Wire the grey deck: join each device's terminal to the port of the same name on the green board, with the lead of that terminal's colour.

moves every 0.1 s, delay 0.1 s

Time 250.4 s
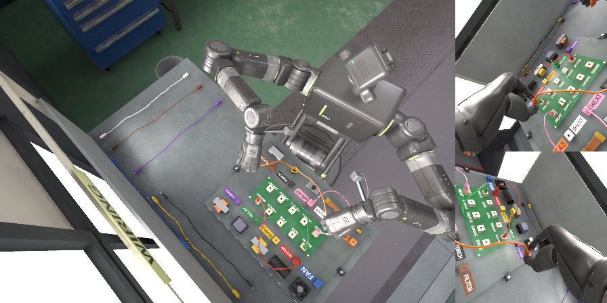C571 R526741313498600501485500401002t517534624i517557626m506545562r490543555l478541551e495706407 L589741265501600498593500538003t515467624i516444626m506455564r490457556l478458551e684724265

R535507451498483483500e504511450 L536506485517504508500
R534508451499483483500e507515447 L536509486517504508500t500491498
R534512451501483484500e511521442 L536513486517504508500t501489497i502510497
R534514451502483485500e517525438 L535515486517504507500t501491498i502508498
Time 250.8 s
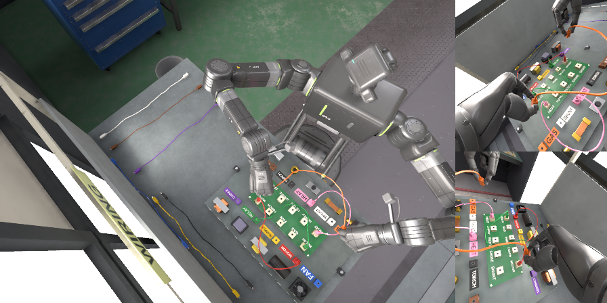C571 R541744293521598502509500400002t517534624i517557626m506545562r490543555l478541551e496709388 L603744259491597522594502533003t515467624i516444626m506455564r490457556l478458551e701731271

R535518452502484485500e523529436 L534517486516504507500t501493498i501508498m500500499
R534522454503484486500 L533523488516504507500t501491498i501510497
R532528456504485487500 L532529488515504506500t501490497i501512496
R530532458505486489500 L529534489514504505500t501488496i502514495
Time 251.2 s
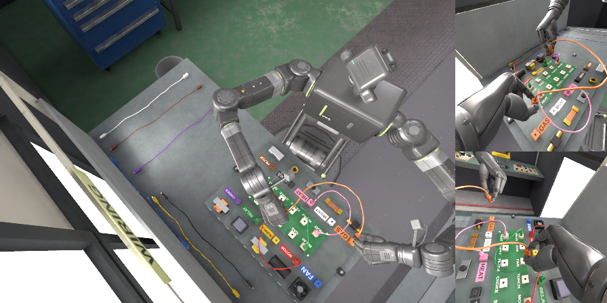C571 R555750273539591513532499405002t517534624i517557626m506545562r490543555l478541551e504719364 L617751254483588545596504528003t515467624i516443626m506455563r490457556l478458551e712736278

R524541466505489492500 L524542492511504503500t501489497i502511496
R518545477503493494500 L517548495507503502500t502487496i502513495
R509542490501497497500e526525480 L509545499503501501500t501493498i501508497
R502535498500499499500e515518490 L502537501
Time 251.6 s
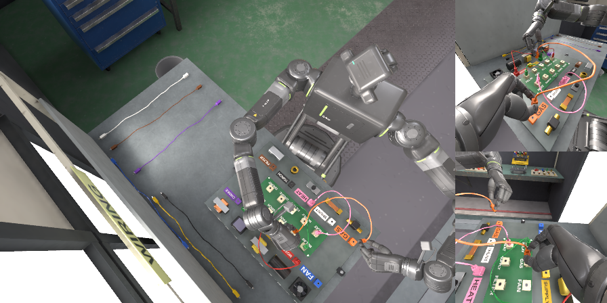C571 R566766258547584526548500412002t517534624i517557626m506545562r490543555l478541551e520732344 L627767250481578559597505524002t515467624i516444626m506455563r490457556l478458551e716740281

R499521502 L500523502m500500501
R499512503 L499513502
hold
hold
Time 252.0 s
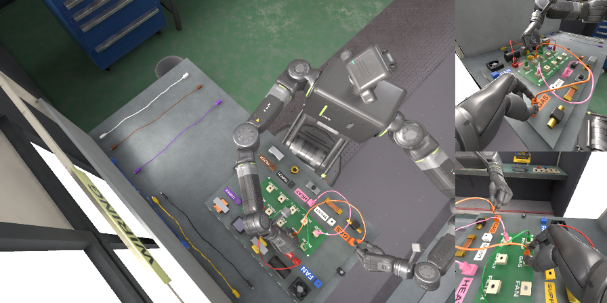C571 R566776257548584527549500413002t517534624i517557626m506545562r490543555l478541551e522737343 L628778250481578560597505524003t515467624i516444626m506455563r490457556l478458551e716743281

hold
hold
hold
hold
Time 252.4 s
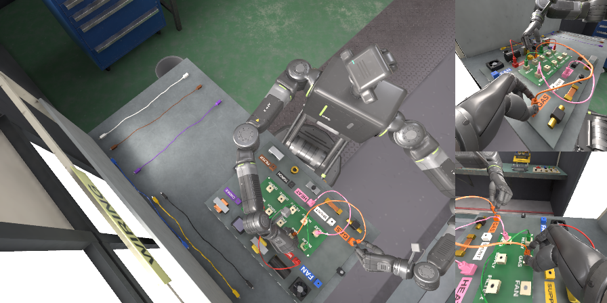C571 R566776257548584526548500412002t517534624i517557626m506545562r490543555l478541551e522738343 L628778250481578560597505524003t515467624i516444626m506455564r490457556l478458551e716743281

L499500503
L498500503
hold
L500499502
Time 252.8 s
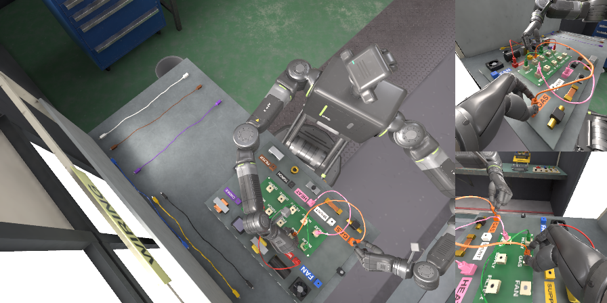C571 R566776257548584526548500412002t517534624i517557626m506545562r490543555l478541551e522738343 L627778250481578560597505524003t515467624i516444626m506455564r490457556l478458551e716743281

Lt502492498i501507498
hold
R501501503 L500500501
R501503502501500498500t504516495 L500503501501500499500
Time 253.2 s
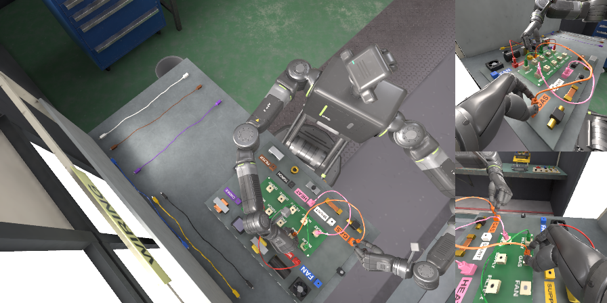C571 R566776257548584526548500412002t517534624i517557626m506545562r490543555l478541551e522738343 L627778250481578560597505524003t515467624i516443626m506455564r490457556l478458551e716743281

R500505502501500497500 L500506501
R500505502501501497500 L500507501501499499500
R500505503501504498500 L500505501501496499500
R499505504501510499500 L501504502501490500500
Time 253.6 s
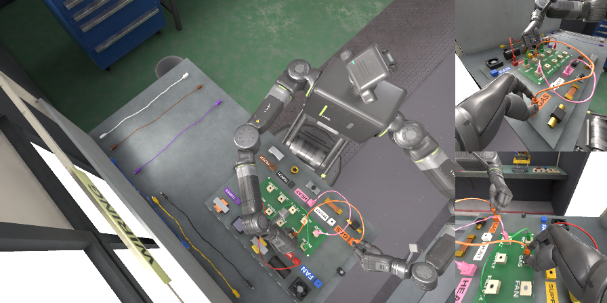C571 R566778257551582527548500412002t518534624i517556626m506545562r490543555l478541551e523739343 L627780250481577561597504525003t515467624i516443626m506455564r490457556l478458551e715744281

R498505504500516500500t501517494 L502504502500485500500
R498505504500518501500 L503504502499482500500i502509497
R499505504500518501500 L503504501499482500500t501491497i502511496
R501505504500517500500t500516495e487493511 L503504502500483500500t501489497i502512496
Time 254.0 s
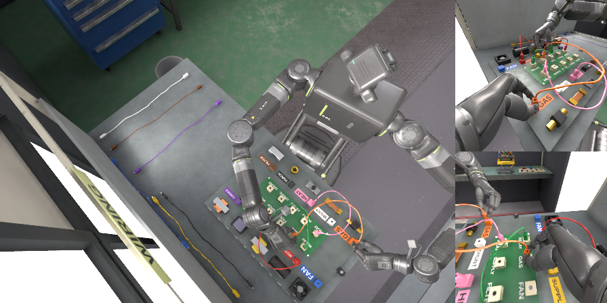C571 R566779257556581518531500405002t519534624i517557626m506545562r490543555l478541551e516740349 L627781250471577557591503542003t516466624i516443626m506455564r490457556l478458551e721741286

R502505504500512500500 L503503503500488500500t500487495i501513495m500500499
R501505504500500501500 L500503504500500500500t500485495i502514495
R500505503501489501500 L498503503500511500500t501483494i503516493
R499505501501484500500t499516494 L496503501500517499500i503517493e478515480
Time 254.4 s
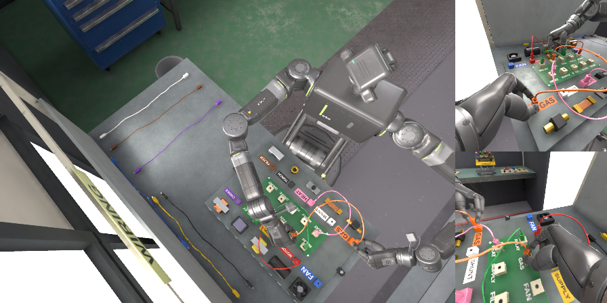C571 R566779257557581509517499401002t519534624i517557626m506545562r490543555l478541551e512737352 L628782250462577551583504555002t516466624i516444626m506455563r490457556l478458551e726737290

R499504500500482500500 L496503500500518499500e475514478
R501504500500482500500 L496502501500518499500t500484495
R503504501500483500500 L498502501500517500500
R503503502500487501500 L499501502500513500500
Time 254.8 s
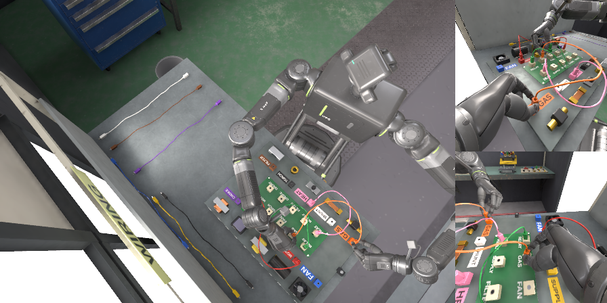C571 R566780256554581522539499408002t519534624i517556626m506545562r490543555l478541551e519741346 L627782250476577559594503534002t517466624i516444625m506455563r490457556l478458551e718742283

R502503504500491501500 L499501502500509500500
R501503504500495501500
hold
Rt498516495
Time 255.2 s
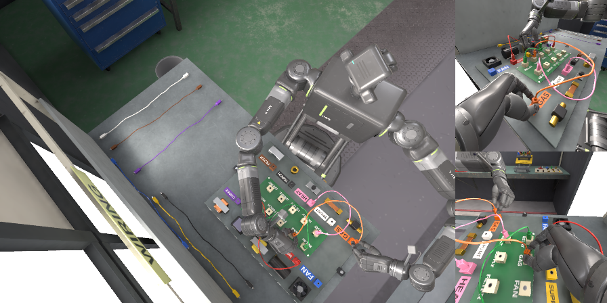C571 R566780256550581529551499414002t519534624i517557626m506545562r490543555l478541551e525741341 L627782249484577562598504522002t517466624i516444625m506455563r490457556l478458551e714744280

hold
hold
Lt499483494i503516494
Rt498510497i501488496 Lt499489496i502511496
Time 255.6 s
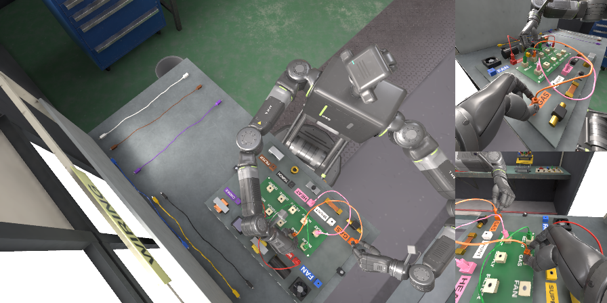C571 R566780256550581529551499414002t518534624i517557626m506545562r490543555l478541551e525741341 L627782250484577562598504521002t517466624i516444625m506455563r490457556l478458551e714744280

R501502503t500502499i500497499 L500500502t500497499i501503499
R501500503t500499500i500501500 L500499502t500501500i499500500
Rt500499500i500501500 Lt500502500i499499500
Rt500499500i500502500 Lt500502500i499498500
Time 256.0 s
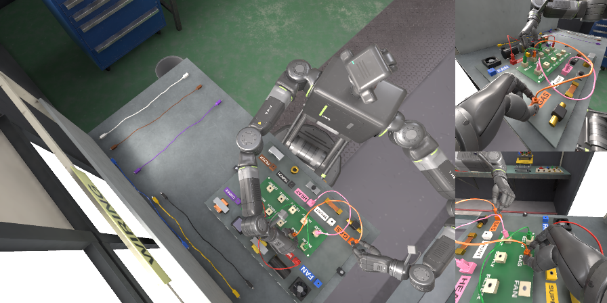C571 R566780256550581529551500414004t519533624i517557626m506545562r490543555l478541551e525740341 L627782250484577562598503521004t517467624i516443626m506455563r490457556l478458551e714744280

Rt500498500i500502500 Lt500502500i500498499
Rt499495500i499507500m500500502r500499502l500499501 L500499502498501499500t500503500i499496499
R501498503497500504500t498496500i499506500m500497504r500498506l501497503 L500497503494500498500t500502500
R502495503495500509500t497499500i498504500m500498508r500499504l500498505 L500495504489500497500t499500500i500496500m500500502r500501502l500501501
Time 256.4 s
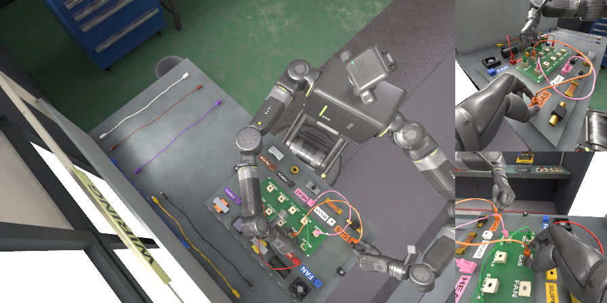C571 R567780256550582529551500414010t518529624i517562626m506545563r490542557l478541551e525740341 L627782250485578560598503521008t517471624i516440625m506455563r490457556l478458551e714744280

R503492504492500514500m500499504r500498504 L500492505482500495500i500497500m500502504l501502503
R504491505490500517500m500500503r500499505l500500502e492480505 L499490506478500493500m500502508r500502506l501502506
R505491505488500518500i500499499m500500502l501500502e492477505 L499490507476499493500t499500500m500501504r500501504l500500504
R504492505489500517500r500501503 L499491507477499493500m500500502l500500503
